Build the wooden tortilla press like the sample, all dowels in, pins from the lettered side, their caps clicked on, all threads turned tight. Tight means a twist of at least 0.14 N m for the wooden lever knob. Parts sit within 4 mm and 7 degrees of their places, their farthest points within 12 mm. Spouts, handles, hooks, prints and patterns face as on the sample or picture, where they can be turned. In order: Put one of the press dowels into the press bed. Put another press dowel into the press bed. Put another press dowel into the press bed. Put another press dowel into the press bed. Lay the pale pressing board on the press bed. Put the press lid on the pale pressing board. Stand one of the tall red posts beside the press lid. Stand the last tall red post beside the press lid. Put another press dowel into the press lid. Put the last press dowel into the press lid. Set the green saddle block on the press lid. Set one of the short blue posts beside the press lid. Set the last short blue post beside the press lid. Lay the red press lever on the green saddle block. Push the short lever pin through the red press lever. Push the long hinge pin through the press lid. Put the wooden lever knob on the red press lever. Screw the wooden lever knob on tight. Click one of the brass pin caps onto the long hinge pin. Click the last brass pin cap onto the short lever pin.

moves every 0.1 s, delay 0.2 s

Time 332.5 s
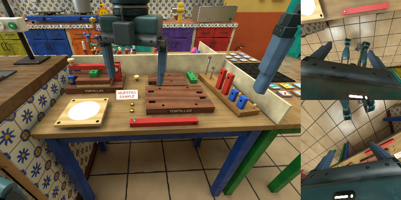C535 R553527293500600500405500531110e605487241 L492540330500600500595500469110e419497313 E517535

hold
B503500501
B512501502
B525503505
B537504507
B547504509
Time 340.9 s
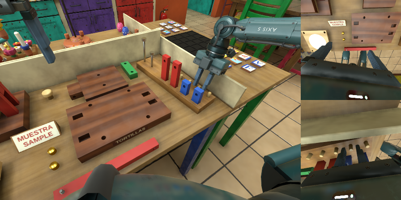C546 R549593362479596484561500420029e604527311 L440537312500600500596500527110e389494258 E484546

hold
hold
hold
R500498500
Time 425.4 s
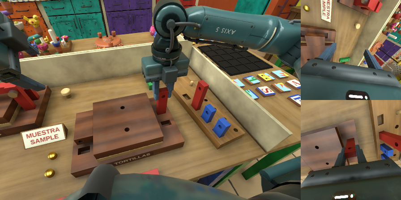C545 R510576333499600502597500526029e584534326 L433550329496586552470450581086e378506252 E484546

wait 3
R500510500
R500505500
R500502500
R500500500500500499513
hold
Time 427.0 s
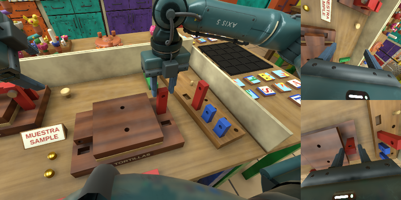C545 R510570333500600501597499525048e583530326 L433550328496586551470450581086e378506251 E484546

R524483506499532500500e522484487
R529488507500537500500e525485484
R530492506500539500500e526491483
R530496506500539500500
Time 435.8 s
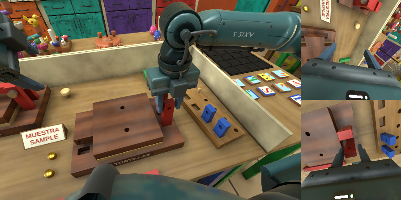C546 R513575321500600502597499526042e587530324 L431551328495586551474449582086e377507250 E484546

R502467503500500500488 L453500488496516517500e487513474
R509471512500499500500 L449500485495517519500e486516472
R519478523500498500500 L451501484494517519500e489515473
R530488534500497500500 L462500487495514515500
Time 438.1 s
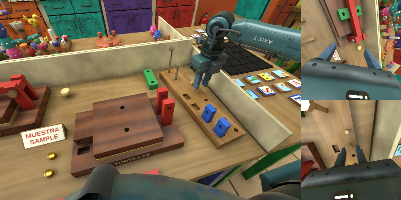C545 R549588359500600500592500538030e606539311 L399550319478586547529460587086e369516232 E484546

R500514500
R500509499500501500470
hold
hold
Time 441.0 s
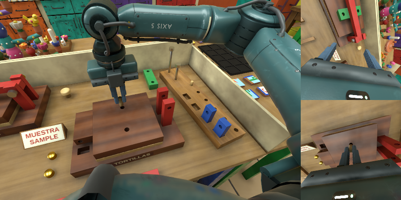C545 R478576328500600500597500526010e553529332 L399550319478586547529460587086e369516232 E484546

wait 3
R501502500
R501504500
R501507499
R500509499
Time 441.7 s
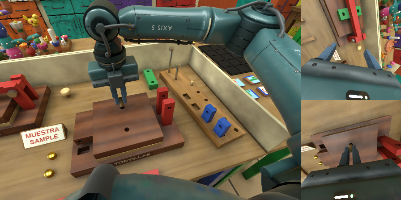C545 R479577328500600500597500526010e553530332 L399550319478586547529460587086e369516232 E484546

R500509500
R500508500
hold
hold
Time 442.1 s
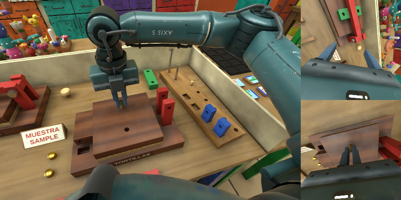C545 R478579329500600501597500526010e553531332 L399550319478586547529460587086e369516232 E484546

R500503500
R500501500500500500514
hold
R500500500
hold
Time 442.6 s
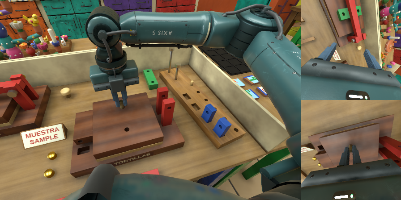C546 R478580328500600501597500526020e553531332 L399550319478586547529460587086e369516232 E484546

R500498500
R500493500
R500487501
R499487501
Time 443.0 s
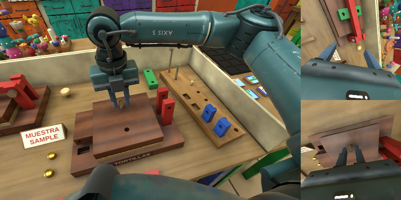C546 R479578328500600501597500526024e553530332 L399550319478586547529460587086e369516232 E484546

R499492501
R500497500
hold
R501500500500500500476
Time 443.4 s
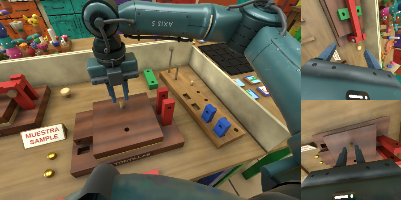C545 R478574329500600501597500526024e553528332 L399550319478586547529460587086e369516232 E484546

hold
R500500500
hold
hold
hold
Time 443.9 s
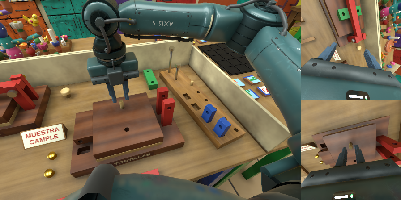C545 R478574329500600501597500526024e553528332 L399550319478586547529460587086e369516232 E484546

hold
hold
hold
hold
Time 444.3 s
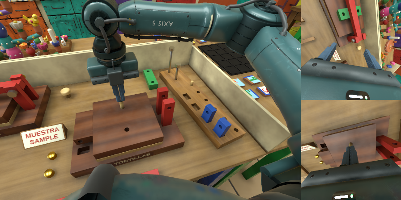C545 R478574329500600501597500526000e553528332 L399550319478586547529460587086e369516232 E484546

R500501500
R500506500
R500511500
R500513500
R501517500
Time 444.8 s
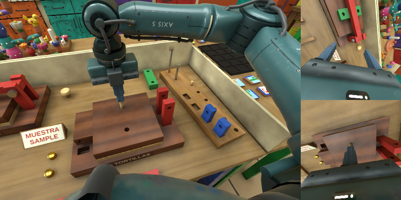C545 R478576329500600501597500526000e553529332 L399550319478586547529460587086e369516232 E484546

R501521500
R501524500
R501522500
R501518500
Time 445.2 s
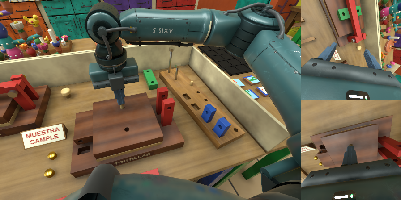C545 R478579329499600501597501526000e553531332 L399550319478586547529459587086e369516232 E484546

hold
hold
R501511500
R501505500
R501502500
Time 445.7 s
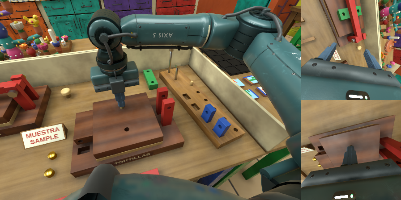C545 R478580329499600501597501526000e553531332 L399550319478586547529459587086e369516232 E484546

R501499500
R505490503
R512481508500499500530
R527482518
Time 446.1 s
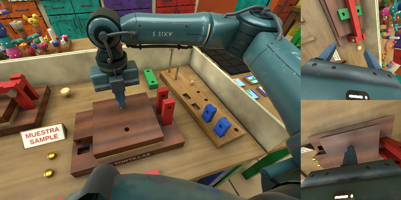C546 R479578329500600501597500526000e554530332 L399550319478586547529460587086e369516232 E484546

R542488528500498500500
R550496533500497500500
R552503534500497500500
R552509534499497500500
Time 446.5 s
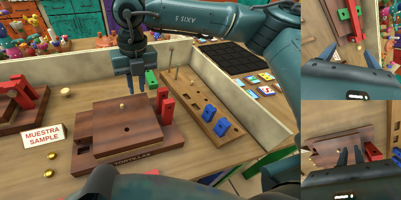C545 R496573340499600501596500529030e570530330 L399550319478586547529460587086e369516232 E484546

R552512534500497500500
R552513533500497499500
R552512534500497499500e530504486
R551512534500497500500
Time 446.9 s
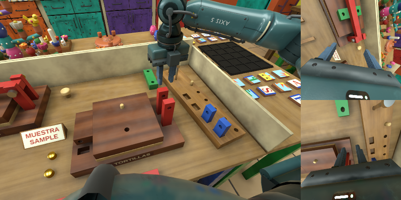C545 R519578355499600500594500533030e587534324 L399550319479586547529460587086e369516232 E484546

R550513532501497500500
R540516526
R527518518500498499500
R513515509
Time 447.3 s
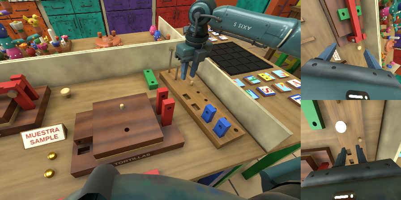C545 R540584368499600500593501537030e597537319 L399550319478586547529460587086e369516232 E484546

R504509503
R500504500
hold
hold
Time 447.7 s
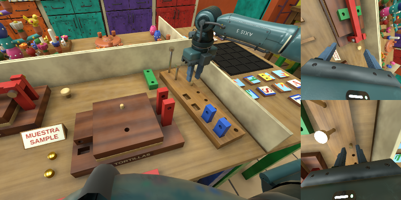C545 R544588370500600500593500538030e598538318 L399550319478586547529460587086e369516232 E484546

R500500500
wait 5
R500509500
R500516500
R501515500
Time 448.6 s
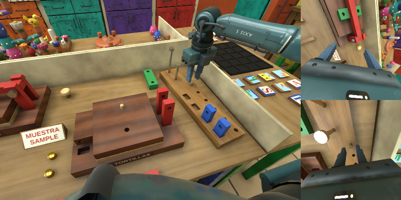C545 R544589370500600500593500538030e598539318 L399550319478586547529460587086e369516232 E484546

R500509499500500500470
hold
R500501500
hold
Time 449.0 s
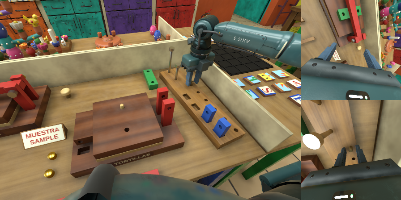C545 R544594370500600500593500538021e598541318 L399550319478586547529460587086e369516232 E484546

hold
hold
R500498500
R500489500
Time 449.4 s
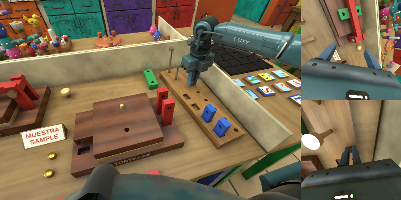C545 R544594370500600500593500538010e598541318 L399550319478586547529460587086e369516232 E484546

R498477499
R491469492
R483466483499501500500
R474462473499502500500
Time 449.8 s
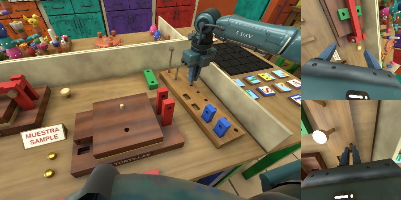C546 R542586368500600500593500538010e598538318 L399550319478586547529460587086e369516232 E484546

R468458466500502500500e491480504
R466457464500502500500
R464459464499502500500
R461466461499503500500
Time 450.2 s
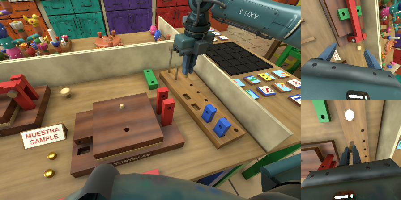C545 R529568355500600501594500535010e594530320 L399550319478586547529460587086e369516232 E484546

R459475457e476473506
R457487454500503500500e475473505
R456496453500503501500
R455505453499503501500
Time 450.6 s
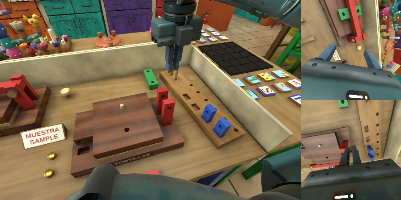C546 R514557339501600500595499532010e586522323 L399550319478586547529460587086e369516232 E484546

R456513454499503500500
R460525458500502500500
R466536463500502501500
R475537473
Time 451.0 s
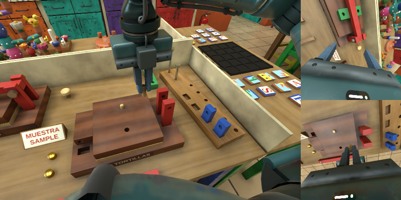C545 R492562317501600501596499528010e565517328 L399551319478586547529460587086e369516232 E484546

R484531483499501501500
R492521491
R498512497500500500500
R500505500
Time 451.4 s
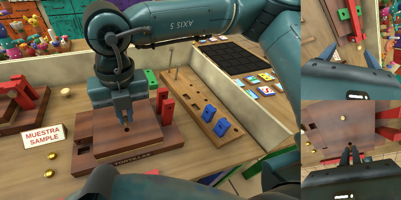C546 R484576308500600500596500526010e556521330 L399551319478586547529460587086e369516232 E484546

R500502501
hold
hold
hold
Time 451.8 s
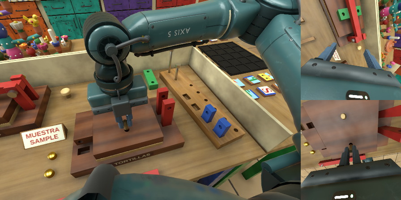C545 R484577308500600500596500526010e556522330 L399550319478586547529460587086e369516232 E484546

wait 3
R500501500
R500503500
R500506500
R500509500
R500509500
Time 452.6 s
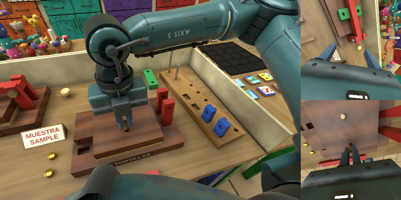C545 R484578308500600500596500526010e556523330 L399550319478586547529460587086e369516232 E484546

R500507500
hold
hold
hold
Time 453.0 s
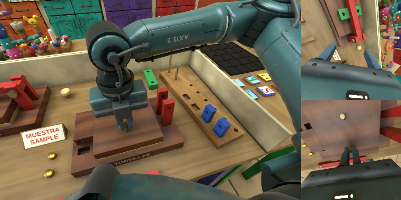C545 R484580308500600500597500526010e555524331 L399551319478586547529460587086e369516232 E484546

R500503500
R500500500500500500514
Re499496499
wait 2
R500498500
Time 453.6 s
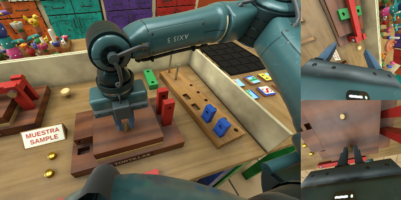C546 R484580308500600500597500526024e556523330 L399551319478586547529460587086e369516232 E484546

R500492500
R500486500
R500488500
R500493501
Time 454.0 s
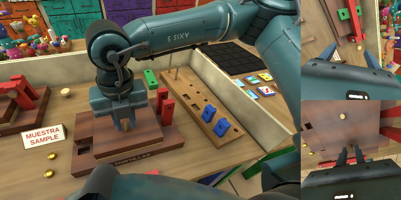C546 R484578308500600500596500526024e556521330 L399551319478586547529460587086e369516232 E484546

R500497501
hold
hold
R500500500500500500476
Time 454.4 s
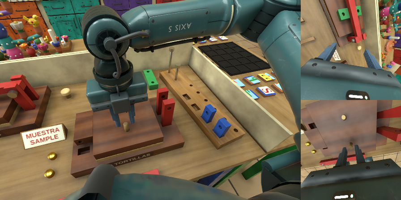C546 R484575308500600500596500526024e556520330 L399551319478586547529460587086e369516232 E484546

hold
hold
hold
hold
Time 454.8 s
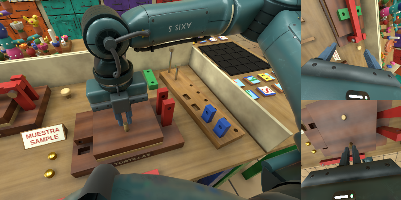C545 R484575308500600500596500526001e556520330 L399551319478586547529460587086e369516232 E484546

hold
R500503500
R500508500
R500512499
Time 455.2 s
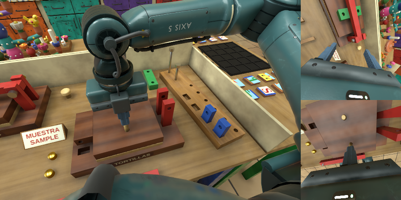C545 R484575308500600500596500526000e556520330 L399551319478586547529460587086e369516232 E484546

R500514499
R501519499
R501521500
R501521500
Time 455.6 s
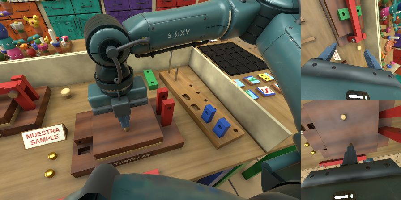C545 R484579309499600501597500526000e556522331 L399551319478586547529460587086e369517232 E484546

R501519499
R501516499
hold
hold
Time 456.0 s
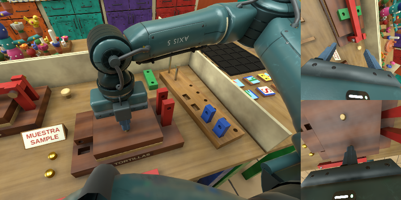C545 R484581309499600501597501526000e555524331 L399551319478586547529459587086e368517232 E484546

R501510499
R501504499
R500502499
R501498501500500500540
R502489506500500500540
R503481515501500500540
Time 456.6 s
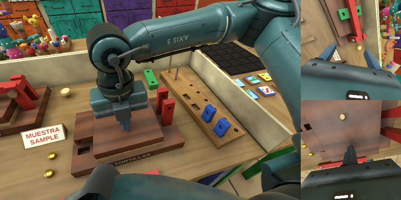C545 R484581308500600501597500526000e556523331 L399551319478586547529460587086e369516232 E484546

R506482534503500501540
R509488552505501502540
R512497562506501502533
R513503564506500501500
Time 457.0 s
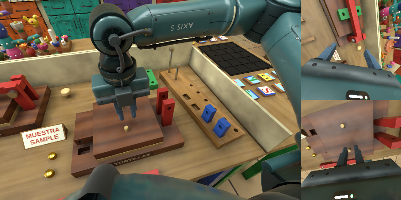C545 R486574320499600504597500526030e562521330 L399551319478586547529460587086e369516232 E484546

R513508565506500501500
R513511564506501502500
R513515563507501502500e507508500
R513519563507501502500
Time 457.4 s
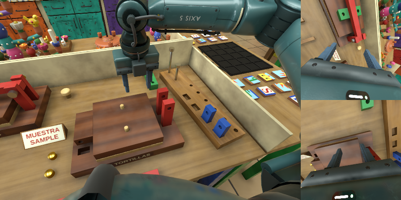C545 R492575347497599512597500525058e568526329 L399551319478586547529460587086e369516232 E484546

R512523561506500502500
R512526557506500501500
R509525546506500501500
R505522533504500501500
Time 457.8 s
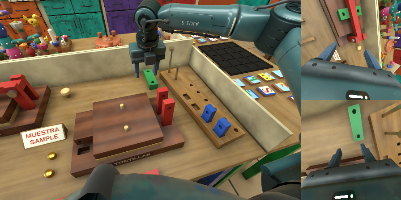C545 R498584374494598520597501524058e568531330 L399550319478586547529460587086e369516232 E484546

R502517518
R501511506
R499505500
hold
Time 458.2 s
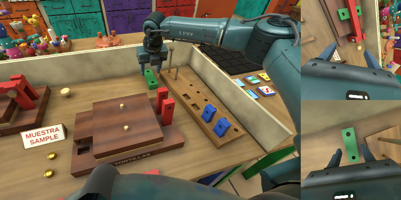C546 R501592386494597524597501523058e566535331 L399550319478586547529460587086e369516232 E484546

R499501500501500500500
hold
hold
hold
